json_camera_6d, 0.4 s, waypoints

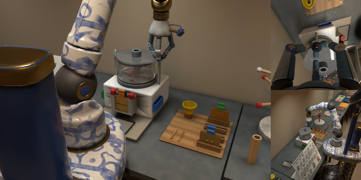R 96 -134 1061, 1 88 48, -95 16 -27, 21, tips 0 -17 144, 19 11 145, -14 8 145. Base. Camera 654, -2 -88 -48
{"arm": {"position": [0.096, -0.134, 1.061], "rotation": [0.314, 0.456, -0.833, -0.949, 0.158, -0.272], "gripper": 0.021, "thumb": [0.000, -0.017, 0.144], "index": [0.019, 0.011, 0.145], "middle": [-0.014, 0.008, 0.145]}, "base": [0.000, 0.000, 0.000]}

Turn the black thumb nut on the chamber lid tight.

{"arm": {"position": [0.097, -0.133, 1.058], "rotation": [0.754, 0.309, -0.579, -0.656, 0.366, -0.660], "gripper": 0.007, "thumb": [0.000, 0.004, 0.132], "index": [-0.014, -0.009, 0.121], "middle": [0.019, -0.003, 0.121]}, "base": [0.000, -0.001, -0.001]}
